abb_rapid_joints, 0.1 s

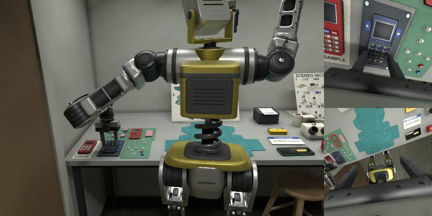R joints 152 16 -111 83 -32 100 -119, 338 -47 554, 0 0 -100, 0 -100 0, 110. L joints -43 48 29 113 56 -84 7, 216 467 39, -1 -2 -100, 13 -99 2, 51. Torso joints 471. Base. Camera -869 4 589, 94 17 -31, 17 -98 -3
T_ROB_R: MoveAbsJ [152.3,16.2,-110.6,83.2,-31.9,99.7,-119.3], vmax, fine, tool0;
T_ROB_R: g_MoveTo 110.0;
T_ROB_L: MoveAbsJ [-42.9,48.4,29.5,112.5,56.1,-84.1,6.6], vmax, fine, tool0;
T_ROB_L: g_MoveTo 51.4;
Set_torso [471.4];
Set_base [0.0,0.0,0.0];

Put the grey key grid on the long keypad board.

T_ROB_R: MoveAbsJ [152.4,16.2,-110.6,83.2,-31.9,99.6,-119.2], vmax, fine, tool0;
T_ROB_L: MoveAbsJ [-43.0,48.0,28.8,112.0,55.5,-83.4,6.2], vmax, fine, tool0;
T_ROB_L: g_MoveTo 48.1;
